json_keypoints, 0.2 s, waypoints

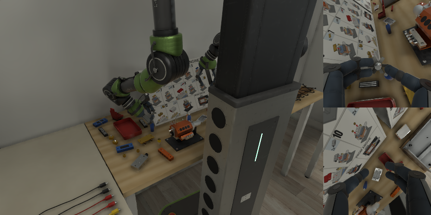R 349 -191 952, -1 -5 -100, -64 -76 4, 34, tips 0 -26 146, 12 25 147, -12 25 147. L 309 154 882, 24 -77 -59, -88 9 -47, 21, tips 0 23 129, 12 -15 131, -12 -15 130. Base. Camera -519 488 1421, 79 -36 -50, -43 -90 -3
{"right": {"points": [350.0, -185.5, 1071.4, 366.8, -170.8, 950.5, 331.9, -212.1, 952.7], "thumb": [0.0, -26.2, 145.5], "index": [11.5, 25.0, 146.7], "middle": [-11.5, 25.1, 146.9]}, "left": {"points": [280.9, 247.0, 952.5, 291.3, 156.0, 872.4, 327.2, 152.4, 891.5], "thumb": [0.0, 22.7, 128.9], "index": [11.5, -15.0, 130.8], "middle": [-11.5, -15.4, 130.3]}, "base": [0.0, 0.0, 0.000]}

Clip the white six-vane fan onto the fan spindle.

{"right": {"points": [349.8, -185.3, 1071.5, 366.4, -170.8, 950.5, 331.8, -212.0, 952.8], "thumb": [0.0, -26.2, 145.3], "index": [11.5, 24.8, 146.3], "middle": [-11.5, 25.0, 146.9]}, "left": {"points": [239.7, 309.7, 900.7, 246.4, 207.7, 836.5, 269.4, 204.8, 848.8], "thumb": [0.0, 16.8, 126.0], "index": [11.5, -11.2, 129.2], "middle": [-11.5, -10.5, 128.2]}, "base": [0.1, -0.1, 0.000]}
